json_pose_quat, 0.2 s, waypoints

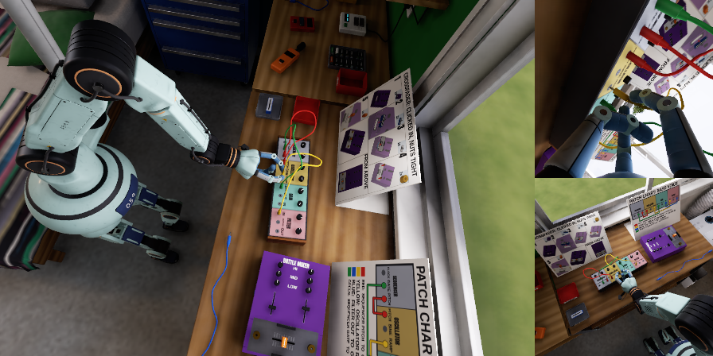R 577 119 975, 91 5 -41, 41 3 91, 26, tips 0 28 102, 15 9 147, -15 9 147. Base. Camera 555 -274 1759, -1 43 -90, 98 17 6
{"arm": {"position": [0.577, 0.119, 0.975], "rotation": [0.375, 0.574, 0.612, 0.395], "gripper": 0.026, "thumb": [0.000, 0.028, 0.102], "index": [0.015, 0.009, 0.147], "middle": [-0.015, 0.009, 0.147]}, "base": [0.000, 0.000, 0.000]}

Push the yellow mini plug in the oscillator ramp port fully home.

{"arm": {"position": [0.582, 0.121, 0.976], "rotation": [0.353, 0.587, 0.626, 0.372], "gripper": 0.025, "thumb": [0.000, 0.028, 0.103], "index": [0.014, 0.009, 0.146], "middle": [-0.015, 0.009, 0.146]}}
